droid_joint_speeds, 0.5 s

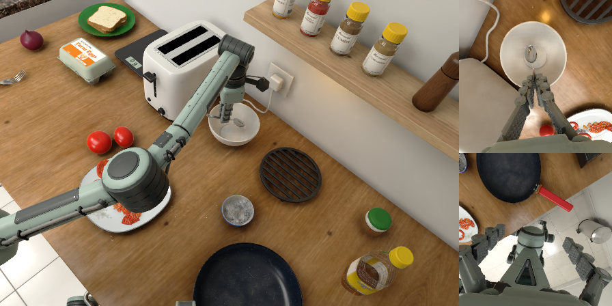R joints 140 10 -106 75 -42 98 -119, 481 27 267, 0 0 -100, 0 -100 0, 116. L joints 112 10 96 53 65 88 128, 574 615 105, 2 12 -99, 18 -98 -12, 6. Torso joints 278. Camera 475 35 786, 13 55 -82, 99 -4 13

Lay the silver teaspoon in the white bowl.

[0.00, 0.00, 0.00, 0.00, 0.00, 0.00, 0.00, 0.00, -0.08, -0.02, 0.04, 0.07, 0.05, -0.09, -0.03, 1.00, 0.000]
